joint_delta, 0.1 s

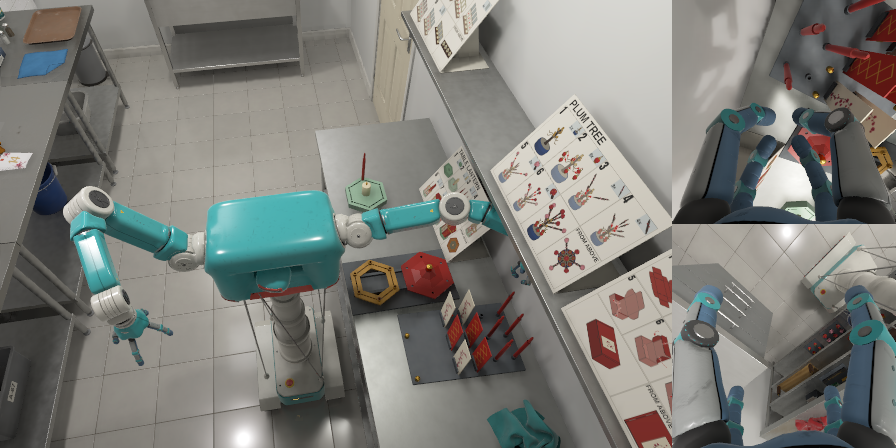R joints 12 144 0 118 -36 78 109, 293 -385 1284, 0 0 -100, 0 100 0, 126, tips 0 -73 123, 72 0 123, 0 72 123, -72 0 123. L joints 38 108 -60 44 -62 88 -70, 226 819 1158, 1 0 -100, 94 -35 1, 26, tips 0 20 123, 19 0 123, 0 -20 123, -19 0 123. Torso joints 561. Base. Camera 832 71 2451, -58 10 -81, 16 99 0

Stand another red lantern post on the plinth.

R499500501499500500500500 L490498495506510487502501t500500500i500500500m500500500r500500500 B500500500
